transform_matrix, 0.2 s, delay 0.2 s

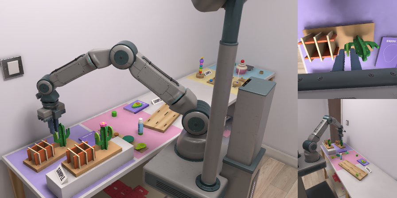R 614 283 121, 0 0 -100, -1 -100 0, 12. Base. Camera -350 940 831, 51 -74 -45, -82 -58 2
matrix: 1.000 -0.010 -0.002 0.614 -0.010 -1.000 0.000 0.283 -0.002 0.000 -1.000 0.121; gripper: 0.012
base: 0.000 0.000 0.000

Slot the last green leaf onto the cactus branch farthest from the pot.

matrix: 0.987 -0.161 -0.001 0.596 -0.161 -0.987 0.000 0.236 -0.001 0.000 -1.000 0.174; gripper: 0.022
